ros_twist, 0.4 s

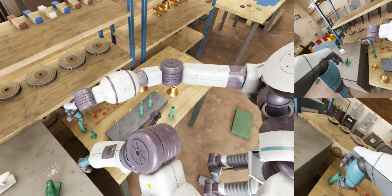R 970 153 153, 0 0 -100, 96 -27 0, 40, tips 21 28 153, 34 88 155, 9 88 154. L 593 399 436, 0 -1 -100, -97 -24 0, 119, tips 21 14 152, 30 -130 154, 6 -130 154. Base. Camera 445 544 992, 20 -61 -77, -94 -34 3

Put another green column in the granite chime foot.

right_twist: {linear: {x: 0.001, y: -0.001, z: -0.044}, angular: {x: 0.00, y: 0.00, z: 0.00}}
right_gripper: {position: 0.030}
right_thumb: {thumb_x: 0.000, thumb_y: 0.014, thumb_z: 0.000}
right_index: {index_x: 0.000, index_y: -0.016, index_z: 0.000}
right_middle: {middle_x: 0.000, middle_y: -0.012, middle_z: 0.000}
left_twist: {linear: {x: 0.000, y: 0.000, z: 0.000}, angular: {x: 0.00, y: 0.00, z: 0.00}}
left_gripper: {position: 0.119}
left_thumb: {thumb_x: 0.000, thumb_y: 0.000, thumb_z: 0.000}
left_index: {index_x: 0.000, index_y: 0.000, index_z: 0.000}
left_middle: {middle_x: 0.000, middle_y: 0.000, middle_z: 0.000}
cmd_vel: {linear: {x: 0.000, y: 0.000}, angular: {z: 0.000}}
